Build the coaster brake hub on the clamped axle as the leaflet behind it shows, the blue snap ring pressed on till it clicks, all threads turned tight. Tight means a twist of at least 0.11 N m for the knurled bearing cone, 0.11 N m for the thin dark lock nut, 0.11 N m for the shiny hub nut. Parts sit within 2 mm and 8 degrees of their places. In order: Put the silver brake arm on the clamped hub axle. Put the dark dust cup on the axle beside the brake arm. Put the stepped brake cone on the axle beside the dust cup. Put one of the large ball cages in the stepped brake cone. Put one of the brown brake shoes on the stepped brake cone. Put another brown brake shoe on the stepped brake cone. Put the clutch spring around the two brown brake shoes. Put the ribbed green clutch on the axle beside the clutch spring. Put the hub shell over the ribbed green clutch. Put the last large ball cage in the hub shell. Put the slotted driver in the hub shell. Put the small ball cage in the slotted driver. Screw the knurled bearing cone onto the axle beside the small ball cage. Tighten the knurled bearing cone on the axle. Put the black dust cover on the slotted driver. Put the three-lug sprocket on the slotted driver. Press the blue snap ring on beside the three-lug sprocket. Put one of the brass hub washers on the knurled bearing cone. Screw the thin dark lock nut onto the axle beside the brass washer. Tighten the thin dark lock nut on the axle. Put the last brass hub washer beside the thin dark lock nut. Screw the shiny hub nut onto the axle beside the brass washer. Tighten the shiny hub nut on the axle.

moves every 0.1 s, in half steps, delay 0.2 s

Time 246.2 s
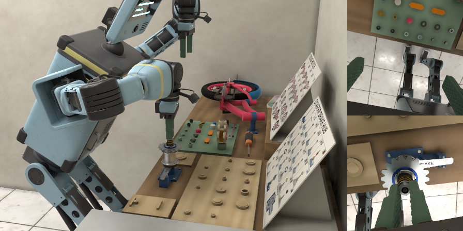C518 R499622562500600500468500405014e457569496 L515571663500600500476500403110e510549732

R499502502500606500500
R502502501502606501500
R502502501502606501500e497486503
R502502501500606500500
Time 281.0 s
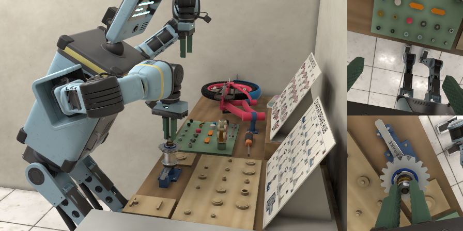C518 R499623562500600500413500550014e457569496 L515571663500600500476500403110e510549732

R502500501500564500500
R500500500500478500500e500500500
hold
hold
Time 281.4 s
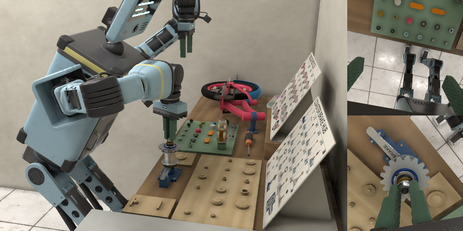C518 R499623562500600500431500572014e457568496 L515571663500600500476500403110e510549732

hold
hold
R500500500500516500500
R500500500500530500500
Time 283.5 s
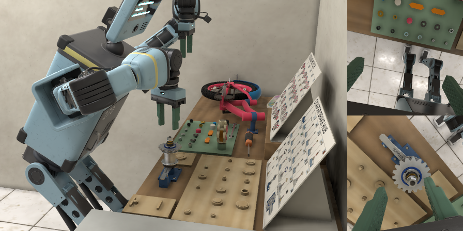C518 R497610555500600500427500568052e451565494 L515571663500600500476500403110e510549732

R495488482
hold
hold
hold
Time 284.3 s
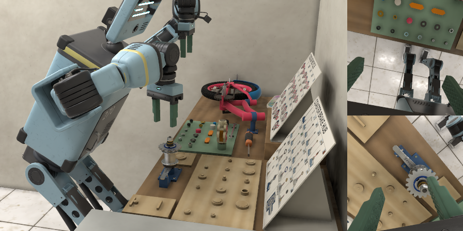C518 R495604547500600500427500568060e444565491 L515571663500600500476500403110e510549732

hold
hold
hold
hold
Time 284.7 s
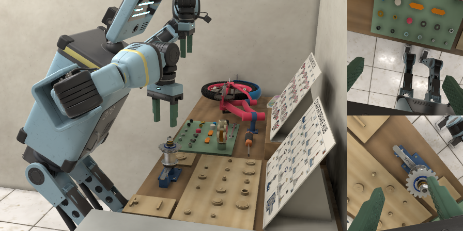C518 R495604547500600500427500568060e444565491 L515571663500600500476500403110e510549732

done
